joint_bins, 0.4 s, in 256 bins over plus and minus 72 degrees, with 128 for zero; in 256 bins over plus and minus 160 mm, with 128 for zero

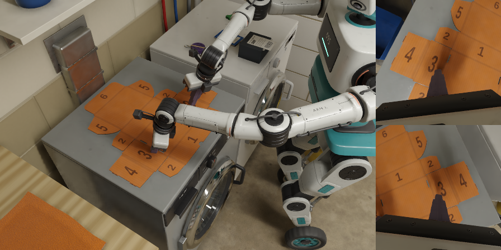R joints 92 -2 -102 61 -100 81 -56, 582 8 49, 26 -14 -95, -83 -53 -15, 0. L joints 81 22 -85 39 -93 68 -159, 704 231 21, 27 -14 -95, 5 -99 16, 0. Torso joints 363. Base. Camera 513 921 962, 6 -65 -75, -100 -8 -1

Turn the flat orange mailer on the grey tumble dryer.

121 125 125 120 125 122 127 0 125 125 128 121 129 126 124 0 128 128 128 128
